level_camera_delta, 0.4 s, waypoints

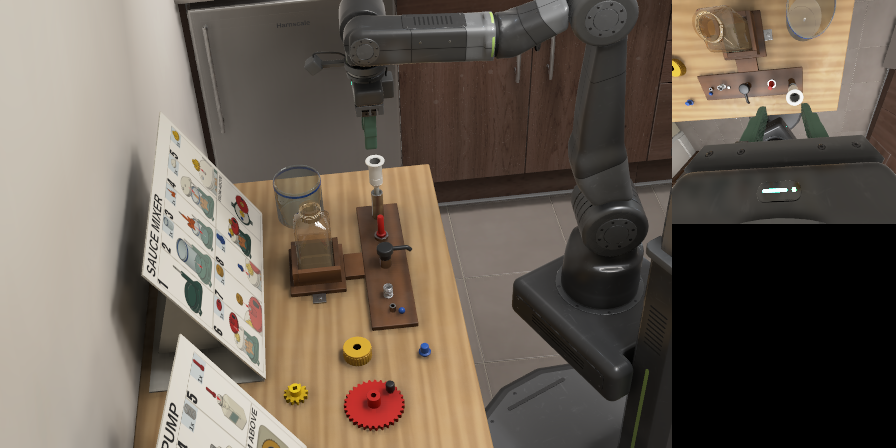R -19 1054 1441, 0 100 -1, -7 1 100, 49. Base. Camera 1278, -5 66 75, 100 7 0

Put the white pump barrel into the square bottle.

R509546521 B500500500
